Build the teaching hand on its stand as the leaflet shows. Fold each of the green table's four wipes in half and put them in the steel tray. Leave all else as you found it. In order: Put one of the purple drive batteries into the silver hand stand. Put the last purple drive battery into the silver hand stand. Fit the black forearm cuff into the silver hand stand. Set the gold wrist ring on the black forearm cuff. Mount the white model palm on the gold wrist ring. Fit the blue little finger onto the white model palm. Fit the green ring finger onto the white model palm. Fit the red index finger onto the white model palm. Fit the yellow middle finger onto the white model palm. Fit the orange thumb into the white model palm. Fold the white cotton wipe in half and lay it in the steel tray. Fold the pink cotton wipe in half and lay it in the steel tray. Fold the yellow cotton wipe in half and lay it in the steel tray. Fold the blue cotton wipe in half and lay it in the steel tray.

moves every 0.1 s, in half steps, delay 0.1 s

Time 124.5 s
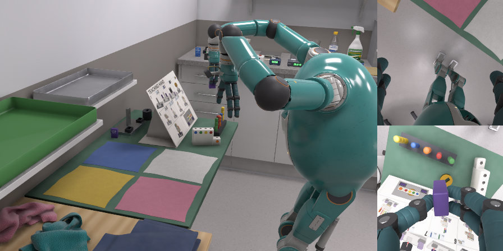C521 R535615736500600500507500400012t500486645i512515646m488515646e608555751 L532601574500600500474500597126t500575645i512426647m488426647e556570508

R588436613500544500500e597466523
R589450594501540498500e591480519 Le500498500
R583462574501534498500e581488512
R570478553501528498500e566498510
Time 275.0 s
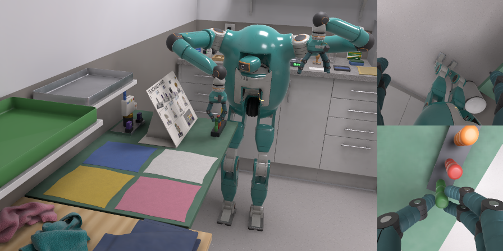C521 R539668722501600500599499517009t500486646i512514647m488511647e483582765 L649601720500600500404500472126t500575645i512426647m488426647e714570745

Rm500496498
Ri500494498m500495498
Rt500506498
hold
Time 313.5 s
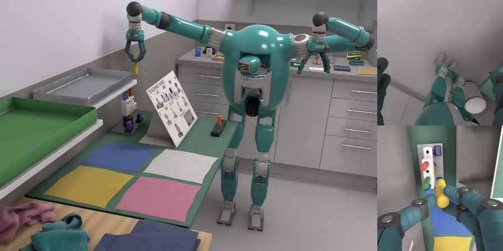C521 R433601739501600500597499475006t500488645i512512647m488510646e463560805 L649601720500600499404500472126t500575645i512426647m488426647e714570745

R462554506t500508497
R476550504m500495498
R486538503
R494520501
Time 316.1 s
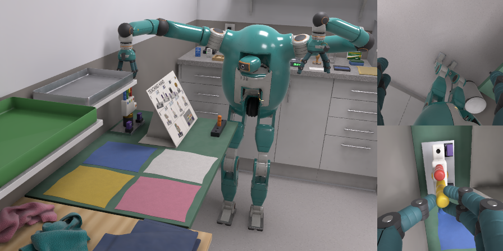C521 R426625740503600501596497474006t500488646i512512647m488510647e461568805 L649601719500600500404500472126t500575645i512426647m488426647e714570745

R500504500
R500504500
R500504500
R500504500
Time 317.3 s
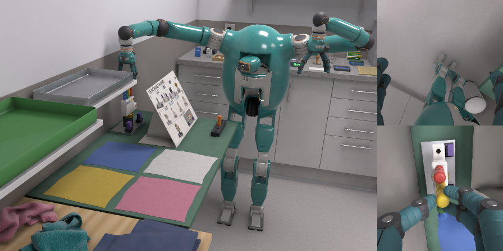C521 R426628740503600501596497474006t500488646i512512647m488510647e461569805 L649601720500600500404500472126t500575645i512426647m488426647e714570745

R500508500
R500506500
R500506500
R500506500
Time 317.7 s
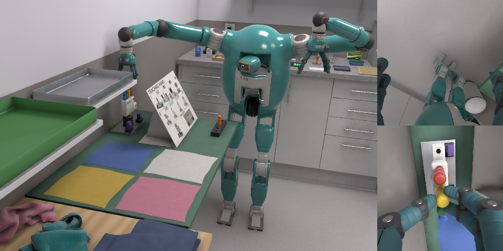C521 R426629740503600501596497474006t500488646i512512647m488510647e461570805 L649601720500600500404500472126t500575645i512426647m488426647e714570745

R500506500
R500506500
R500506500
R500506500
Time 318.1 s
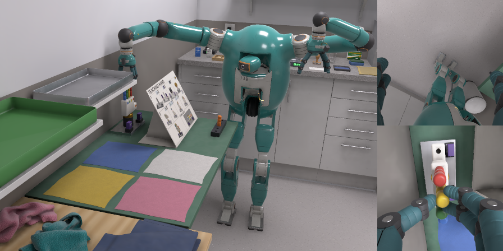C521 R426631740503600501596497474006t500488646i512512647m488510647e461570805 L649601720500600500404500472126t500575645i512426647m488426647e714570745

R500506500
R500506500t500509496i500490495
R500500500t500510495i500489495
Rt500511495m500495498
hold
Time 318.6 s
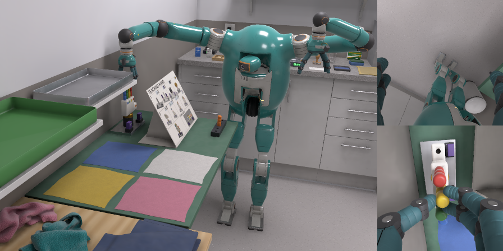C521 R426631740503600501596497474006t500488645i512512646m488510646e461571805 L649601719500600500404500472126t500575645i512426647m488426647e714570745

Rm500494498
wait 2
Rt500507497i500492497m500496498
Rt500502499i500498499m500499499
R500500500502500501500t500499500i500501500m500501500
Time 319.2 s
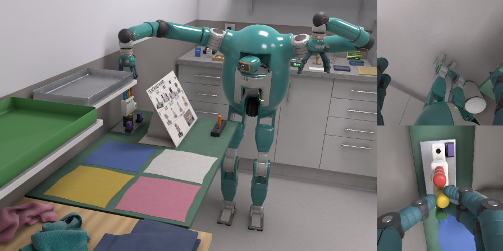C521 R426631740503600501596497474006t500488645i512512647m488510646e461570805 L649601720500600500404500472126t500575645i512426647m488426647e714570745

Rt500498500i500502500m500502500
Rt500497500i500503500m500504500
Rt500496500i500504500m500506500
Rt500492500i500509500m500511500
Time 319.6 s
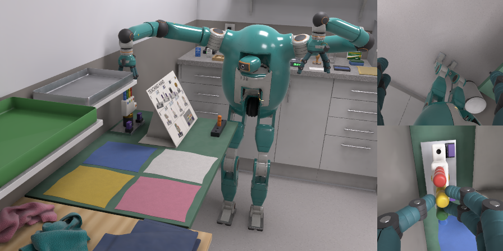C521 R426631740502600502596498474012t500485645i512515647m488513646e461570805 L649601720500600500404500472126t500575645i512426647m488426647e714570745

Ri500506500m500508500
hold
hold
hold
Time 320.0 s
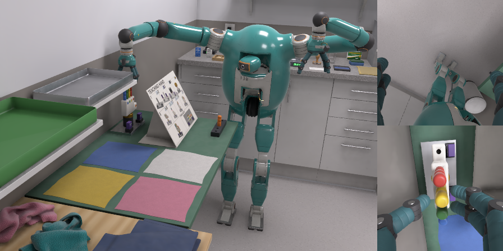C521 R426631740502600501596498474027t500478645i512522647m488521646e461570805 L649601720500600500404500472126t500575645i512426647m488426647e714570745

hold
R500484500
R500466500499498502500t500497500i500502500m500502500
R503452499498498503500
R513444499498498503500t500498500i500502500
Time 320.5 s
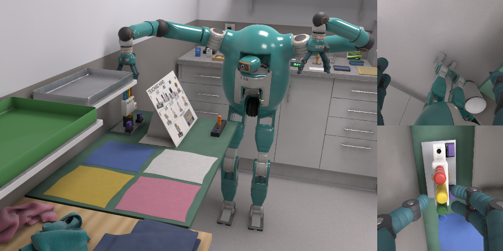C521 R426626740501600501597499475029t500476646i512522647m488522646e461568806 L649601719500600500404500472126t500575645i512426647m488426647e714570745

R543444497499496502500m500501500
R573448495499494502500
R588458498500492500500
R588466500498490499500
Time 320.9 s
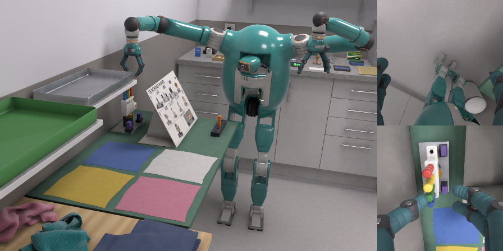C521 R437614739499600500598501478032t500475646i512524647m488524646e461564811 L649601720500600500404500472126t500575645i512426647m488426647e714570745

R592474503501490498500
R593478504501490498500
R595486505501492498500
R595492505498490499500
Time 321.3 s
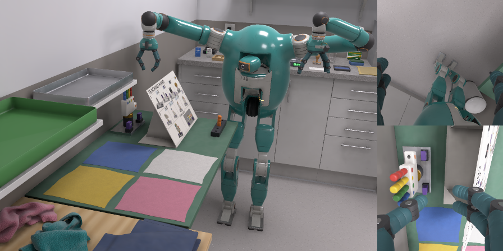C521 R457609740500600500599500485032t500475646i512524647m488524646e461562814 L649601720500600500404500472126t500575645i512426647m488426647e714570745

R594500502498490499500
R593508501501490498500e501492491
R597514499501490498500e503492481
R595518498501490498500e504496479
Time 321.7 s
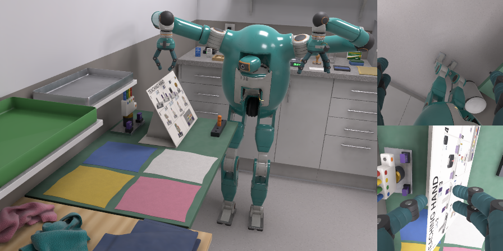C521 R478609741500600500600500493032t500475646i512524647m488524646e462560813 L649601720500600499404500472126t500575645i512426647m488426647e714570745

R593526501501490498500
R591526500498490499500
R588530500500490500500
R587530499501490498500
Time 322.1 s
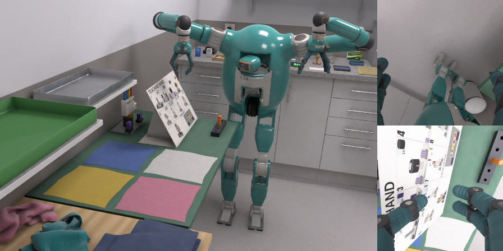C521 R499615741499600500600501500032t500475646i512524647m488524646e463561805 L649601720500600500404500472126t500575645i512426647m488426647e714570745

R589536499499490497500
R593542501498490499500
R592546503500490500500e522508438
R591554500501490498500
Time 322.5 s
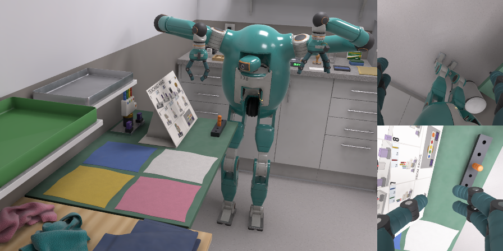C521 R518623741500600500600500508032t500475646i512524647m488524646e467563793 L649601720500600500404500472126t500575645i512426647m488426647e714570745

R585558498501492498500
R577562500498492499500
R561568502498490499500
R545570501500492500500
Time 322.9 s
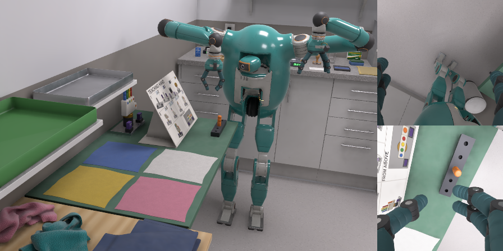C521 R536636742500600500599500514032t500475646i512524647m488524646e473569779 L649601719500600500404500472126t500575645i512426647m488426647e714570745

R532576499500496500500
R523580498
R514580500e511542479
R510576499e510538485
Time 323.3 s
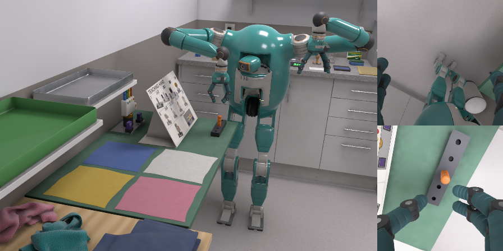C521 R543653742500600500599500517032t500475646i512524647m488524646e477579772 L649601720500600500404500472126t500575645i512426647m488426647e714570745

R506558499
R503540499
R499522502
hold
